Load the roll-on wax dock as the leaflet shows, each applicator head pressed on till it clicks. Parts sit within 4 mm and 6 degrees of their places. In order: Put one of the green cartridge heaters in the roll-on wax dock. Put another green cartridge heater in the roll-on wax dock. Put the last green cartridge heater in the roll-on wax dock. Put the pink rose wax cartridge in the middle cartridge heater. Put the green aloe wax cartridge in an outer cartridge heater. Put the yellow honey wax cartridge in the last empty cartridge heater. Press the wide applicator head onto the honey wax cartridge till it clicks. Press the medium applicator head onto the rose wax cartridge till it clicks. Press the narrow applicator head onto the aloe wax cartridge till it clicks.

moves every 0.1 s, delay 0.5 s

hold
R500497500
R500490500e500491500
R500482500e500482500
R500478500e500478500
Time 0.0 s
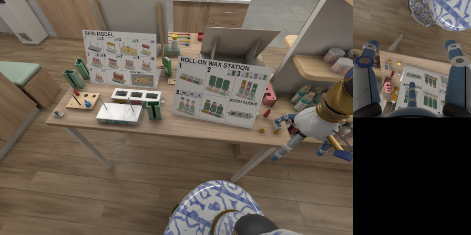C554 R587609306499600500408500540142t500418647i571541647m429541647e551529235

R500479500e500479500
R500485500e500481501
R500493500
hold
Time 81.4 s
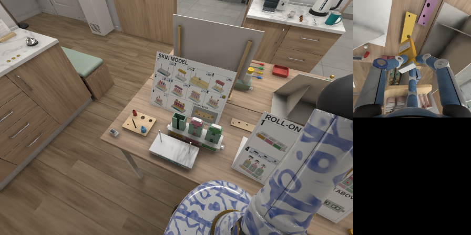C554 R653612334517597515559478578022t500480646i515508646m484511647e571546290

R454468509500494501500
R453468509499493501500
R453471509499493501500
R451476509500493501500m519484488
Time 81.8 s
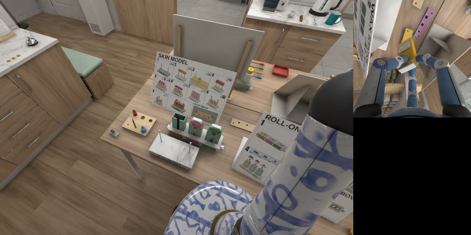C554 R634598337516597516551478583022t500480646i515508645m484511647e558538282

R448486509500493501500
R446495510499492501500
R445499511499492501500
R444500511500492501500
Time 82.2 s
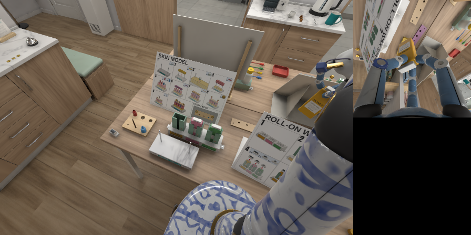C554 R614585341514598517542479588022t500480646i515508645m484511647e551533271

R444500510500492501500
R446503509499492501500
R447510510499492501500
R448516510500492501500i484491491
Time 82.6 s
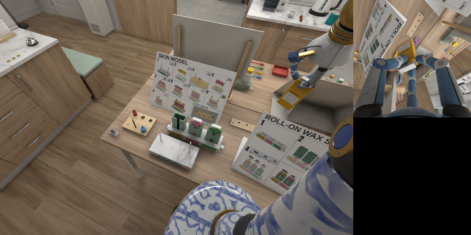C554 R591580344512598518532479592022t500480647i515508645m483510647e548530262

R448520510500492501500
R449521509500492501500
R449521509500492501500t499518491
R448521509500493501500
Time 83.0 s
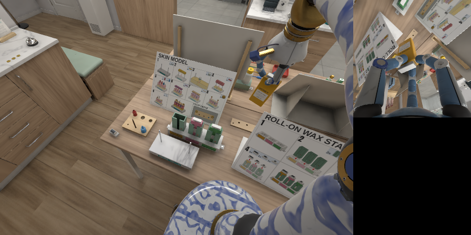C554 R568581348509598519522480596022t500480647i515508645m483510647e546529257

R448521509500493500500e481504510
R449521509500492500500
R449520509501492501500
R450520509501493501500
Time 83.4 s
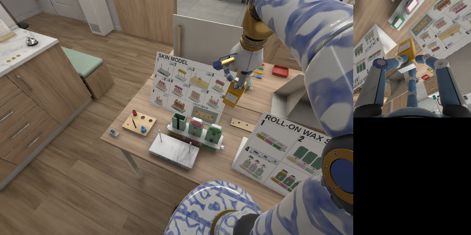C554 R543591353506598519509480598022t500480647i515508645m483510647e542530259

R451521509500493501500
R453523509500493501500
R466525506500495500500
R479525504501496500500
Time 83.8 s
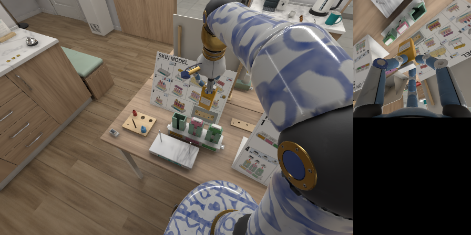C554 R523599356505598519500481598022t500480646i515508645m483510647e536531263

R490519502
R497512500
R501505499t499518491i485491491
R501502500
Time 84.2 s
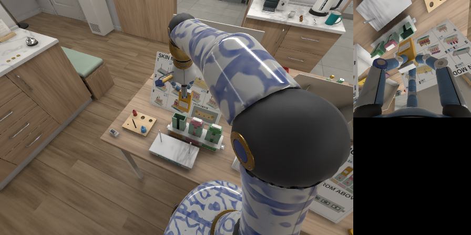C554 R503609359503598519490481598022t500480646i515508645m483510647e527535270

hold
hold
hold
R500501499498501499500
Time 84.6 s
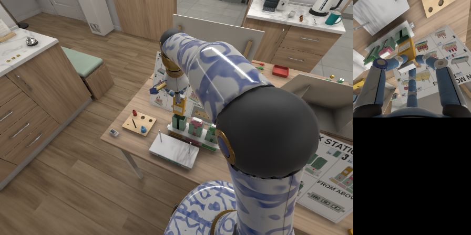C554 R499617360502598520488480597022t500480646i515508645m483510647e523537272

R500503498497501498500
R499504498497501497500t499518491i486491492m520484487
R499503498497500498500
R500501499498500499500
hold
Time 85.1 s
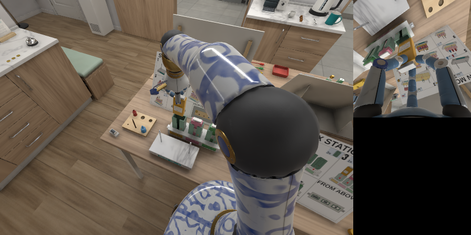C554 R499617360502598520488481597022t500480646i515508645m483510647e523537273

R500500499
hold
hold
hold
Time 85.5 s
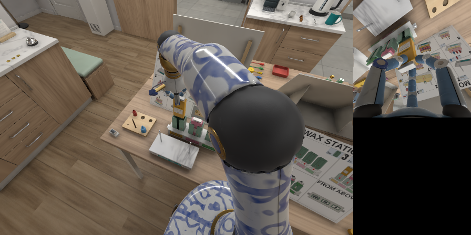C554 R498618359505599515488485598022t500480647i515508645m483510647e521538275

Rt499518491
Rt499518491
Rt499518491i487492493
Rt499518491
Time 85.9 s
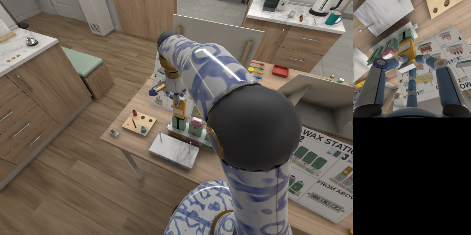C554 R498619359505599515488486598022t500480647i515508645m483510647e521538275

Rt499518491
R500501500499501499500t499518491
R500503500499501498500t499518491
R499504500t499518491
R500503500t499518491
R500502500t499518491
R500502500t499518491
R500503499t499518490
R500504499t499518490
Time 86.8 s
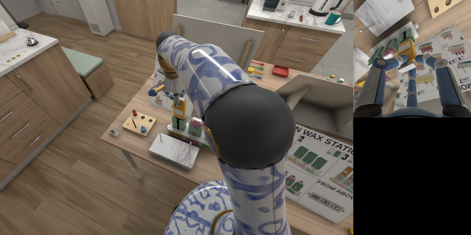C554 R498620359507599514489487599022t500480647i515508646m483510647e520539275

R500502500t499519490
Rt499519490
Rt499518491i488492493
Rt499518491
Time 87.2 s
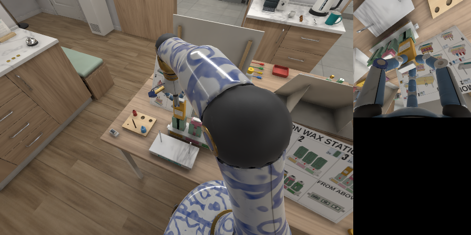C554 R498621359507599514489487599022t500480646i515508646m483510647e520539275

R501500500t499518491
R501503500t499518491
R500508499t499518491
R500516499t499518491
R500523500t499519491
R500530501t499519491e490507506
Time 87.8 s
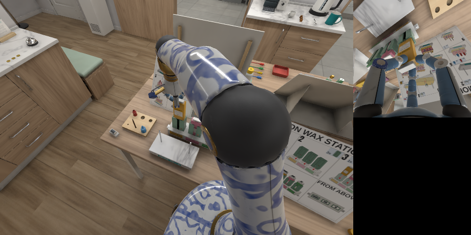C554 R498622359507599514489487599022t500480646i515508645m483510647e519539276

R500533500t499519491
R500532499t499519491m520483487
R500526500t499519491
R500517500t499518491i488493494
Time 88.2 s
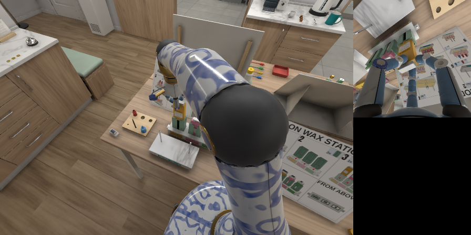C554 R498626359507599514489487599022t500480646i515508645m483510647e519540276

R500509500t499518491m519484488
R500504499t499518491
Rt499519490m519483487
R500500500t499519490
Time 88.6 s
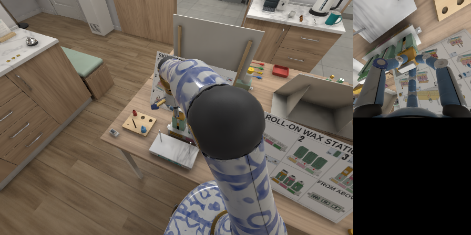C554 R498641359507599514489487599022t500480646i515508645m483510647e514544280

Rt499519491
Rt499518491m519484488
Rt499518491
Rt499514494i491494496m515488492
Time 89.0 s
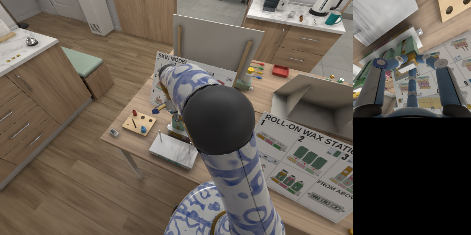C554 R498645359507599514489487599022t500480646i515508646m483510647e514544281

Rt500505498i497498499m505495498
Rt500499500i501500500m499500500
R500501500t500499500i501501500m499500500
Rt500499500i502501500m499500500
Rt500498500i502501500m499501500
Rt500494499i505503500m495503499
Rt500488499i510506500m489506498
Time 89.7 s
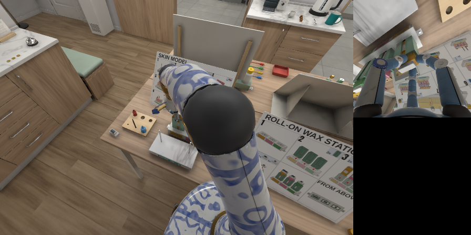C554 R498645359507599514489487599023t500479647i516508646m483511647e514544281

Rt500485500i514509501m486507499
Rt500487501i514509501m487507500
hold
Rt500497500m496502500
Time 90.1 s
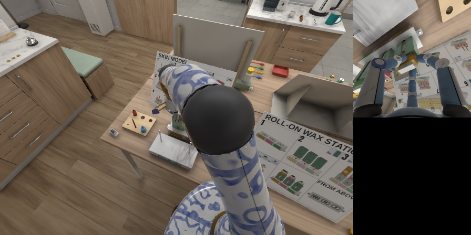C554 R498645359507599514489487599028t500477647i518509646m481512647e514544282

hold
hold
R500499499
R500494499
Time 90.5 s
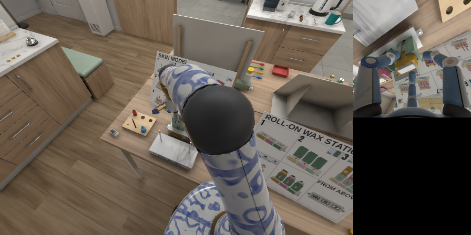C554 R498645359507599514489487599063t500460647i533519647m466520646e514544282

R501487499
R504478497
R509472493
R521474482499500500500
R533480472
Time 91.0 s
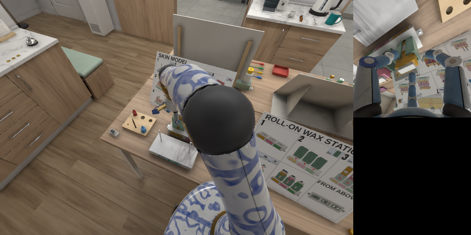C554 R498645359507599514489487599066t500459647i535520647m464521646e514544281

R540486466499500501500
R542490464498500501500
R543491463
R543491464498500500500
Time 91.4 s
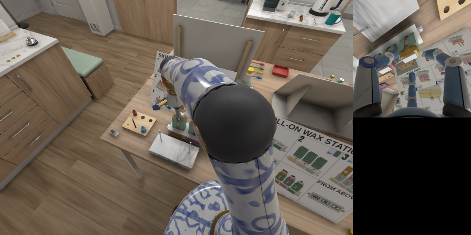C554 R503634355507599514489487599066t500459647i535520647m464521646e520539275

R543491464498500500500
R544491464
R544491465497501500500
R545491466e536502466
